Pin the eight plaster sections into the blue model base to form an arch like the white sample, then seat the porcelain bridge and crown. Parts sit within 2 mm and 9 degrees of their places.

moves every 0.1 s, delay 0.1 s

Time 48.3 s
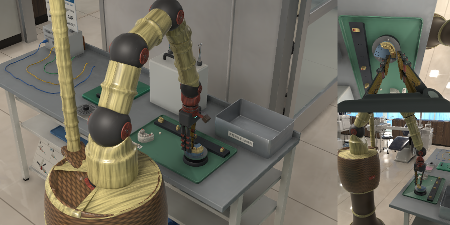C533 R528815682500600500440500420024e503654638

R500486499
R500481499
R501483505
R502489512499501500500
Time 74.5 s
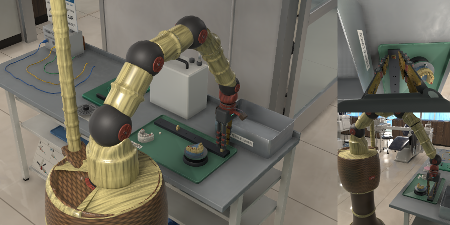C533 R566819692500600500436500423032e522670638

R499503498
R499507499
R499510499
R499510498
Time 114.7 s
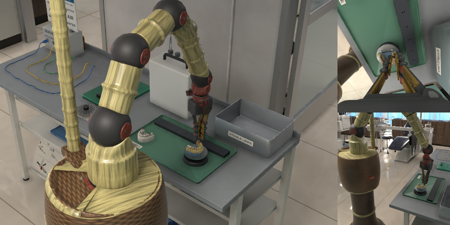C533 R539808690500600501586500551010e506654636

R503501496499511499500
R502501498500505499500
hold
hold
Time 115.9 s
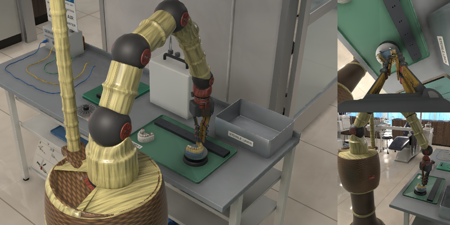C533 R540810689500600500593500537010e507655636

R500502499
R499502499
R499502499
R499502498
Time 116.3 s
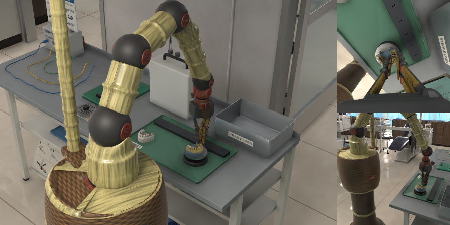C533 R540811689500600500593500537010e507656637

R500502498
R500502498
hold
R499499499
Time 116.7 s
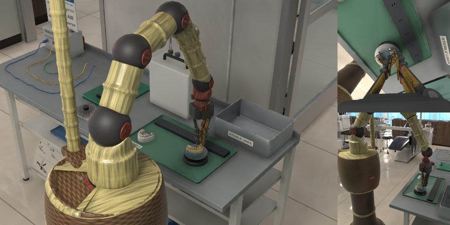C533 R540813689500600500593500537010e508658637

hold
hold
hold
R500499498501500500505
hold
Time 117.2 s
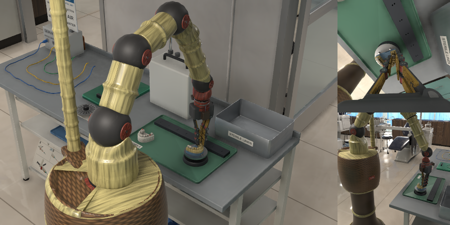C533 R540813689500600500593500537010e508658638

hold
hold
hold
R499498499
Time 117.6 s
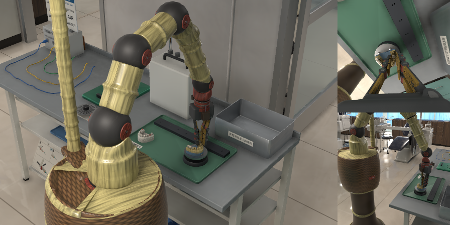C533 R540813689500600501593500537015e508658637

hold
hold
hold
R500496499
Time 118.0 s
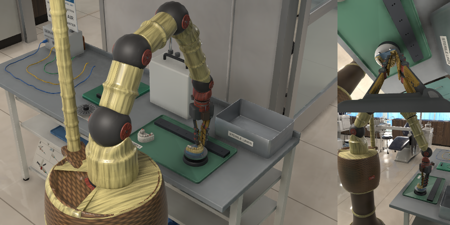C533 R540813689500600500593500537015e508658637

R500492499
R500483498
R499474498
R499464499
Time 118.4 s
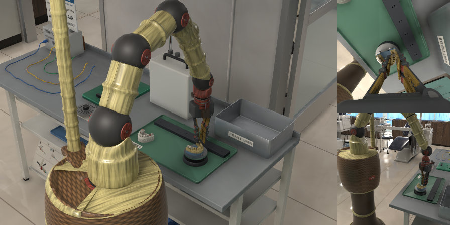C533 R540809689500600501593499537015e507655636

R499459498500500500540
R498458496503500498540
R496462492506500496540
R493469488511500493540
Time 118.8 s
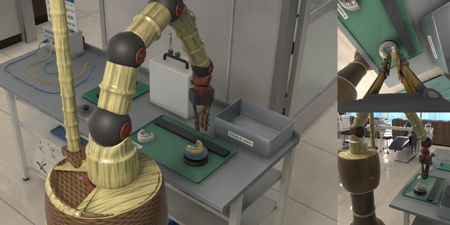C533 R539793688503600504593496537015e503644629

R490476484515500491540
R488484481518500489540
R489490481518500488540
R490496483516500490540
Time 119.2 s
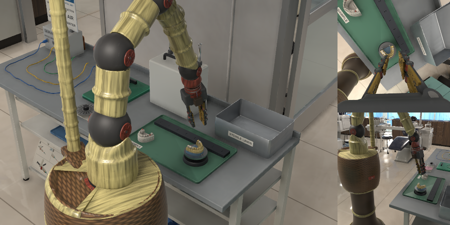C533 R535784681517595527591475533037e494632615

R492499487514500491538
R494500490511500493500
R496499492508500495500
R497498495
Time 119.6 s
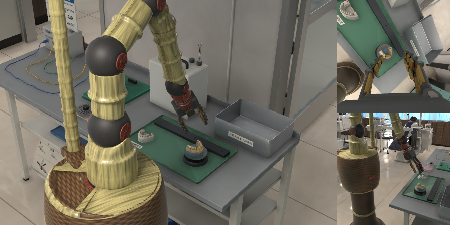C533 R532784676528585544587458527072e489630608

R498499496502500499500
hold
hold
hold
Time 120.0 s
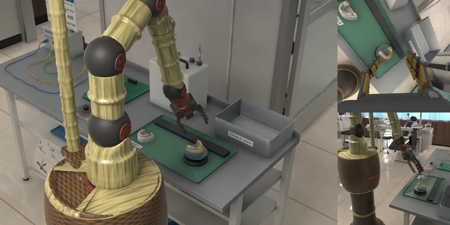C533 R532784676529584546586456526079e489631607

hold
hold
hold
hold
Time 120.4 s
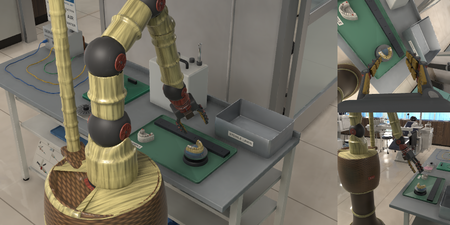C533 R532784676529584546586456526079e489631607

hold
hold
hold
hold
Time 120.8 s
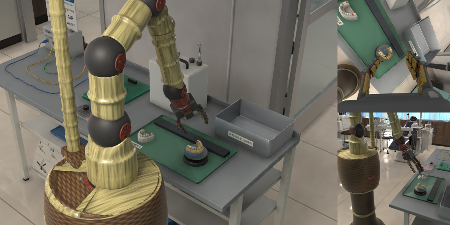C533 R532784676529584546586456526079e489631607

done
